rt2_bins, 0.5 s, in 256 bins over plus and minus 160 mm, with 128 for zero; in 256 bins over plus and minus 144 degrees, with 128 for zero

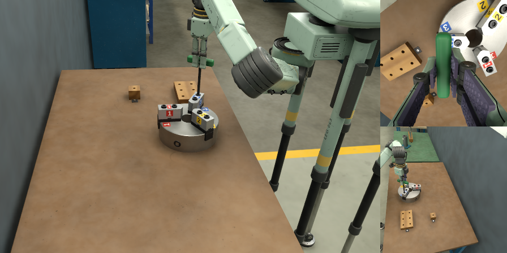R 505 -73 1061, 0 0 -100, 50 87 0, 17. Base. Camera 745 1013 1544, -16 -82 -55, -99 16 5

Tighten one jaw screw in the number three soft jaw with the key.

0 128 128 134 128 128 119 255 128 128 128
